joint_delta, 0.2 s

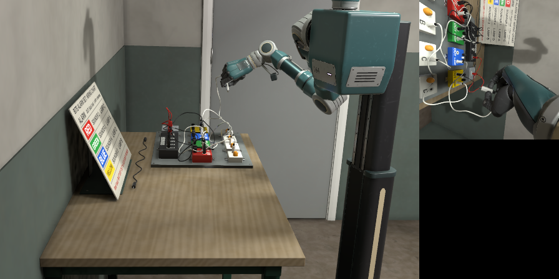R joints -36 25 83 106 80 -72 -98, 184 -647 217, 33 -63 -70, 89 46 1, 1, tips 18 35 106, 19 56 108, 6 45 63, -11 43 56, -22 42 51. Torso joints 809. Base. Camera 774 1262 591, -26 -92 -29, -97 26 3

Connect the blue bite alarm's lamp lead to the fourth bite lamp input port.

R554417467475453614385499t501505498i501495497m500500500r500500500l500500500 B500500500
